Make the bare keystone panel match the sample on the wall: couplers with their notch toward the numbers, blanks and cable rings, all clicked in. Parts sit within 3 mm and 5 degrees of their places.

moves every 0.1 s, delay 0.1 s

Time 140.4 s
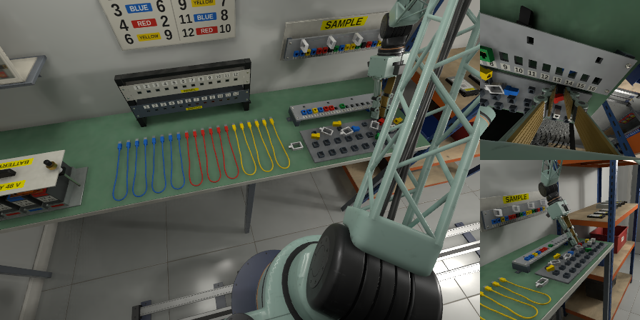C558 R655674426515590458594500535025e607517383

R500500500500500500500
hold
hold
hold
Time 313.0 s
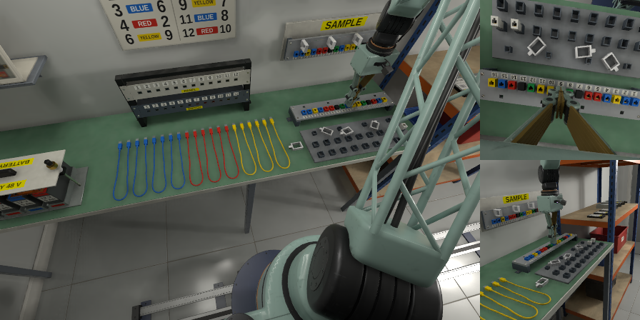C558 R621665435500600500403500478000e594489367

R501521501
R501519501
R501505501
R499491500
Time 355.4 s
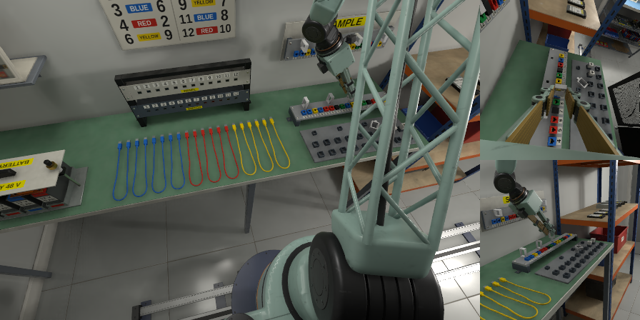C558 R616651437563577504521488403031e557485371

R525510525512498494500
R517517516508498495500
R507519508504498497500
R502514502
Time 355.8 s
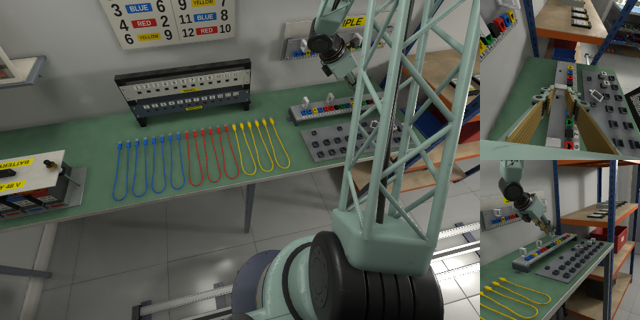C558 R624655446568571514521499402031e561490376

hold
hold
hold
R501504501
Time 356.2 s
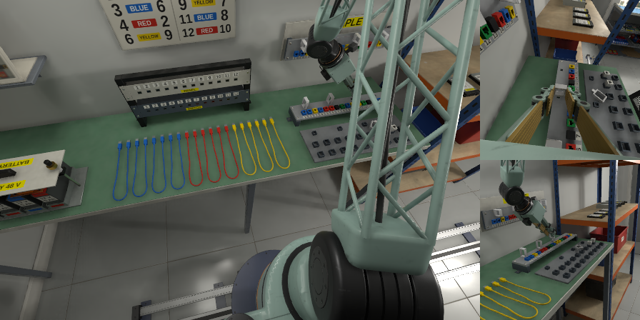C558 R625658446569571516522500403031e561493378

R501506501
R501507501
R500506500
R500508500
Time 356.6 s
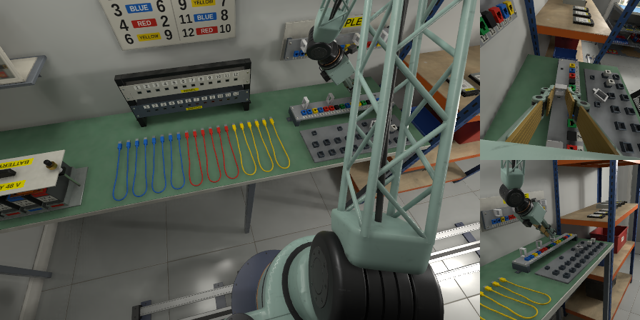C558 R625660446569571516522500402031e561495380

R500509500
R500507500
hold
hold
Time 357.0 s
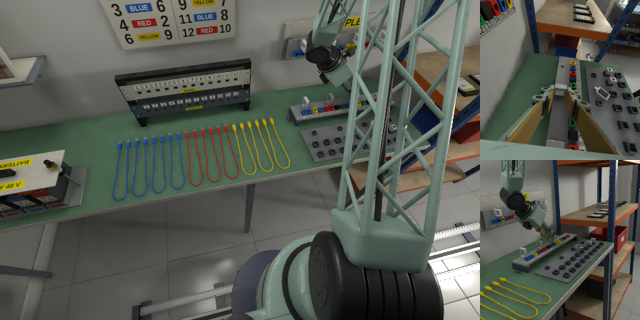C558 R625663446569571516522500402031e562497381

hold
R502505500
R503509501
R504513501
R505516501
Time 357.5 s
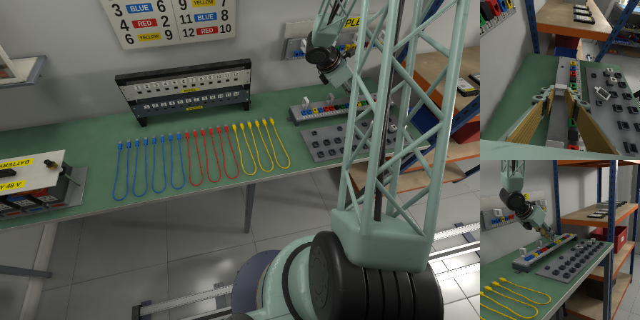C558 R625663446570570516522500403031e562497382

R506516501
R505514501499499503500
R503508501
R501502500499500503510
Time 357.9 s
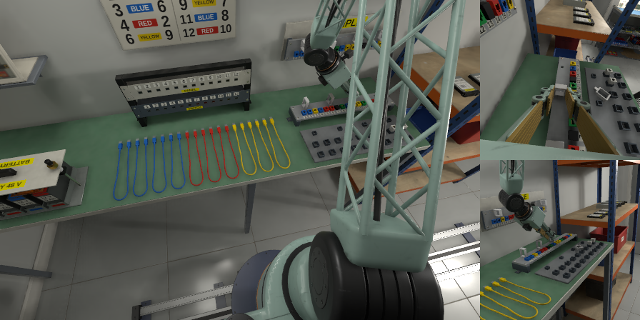C558 R625663446571569516522500403031e561498383

R501500500499500503509
hold
hold
R498498500
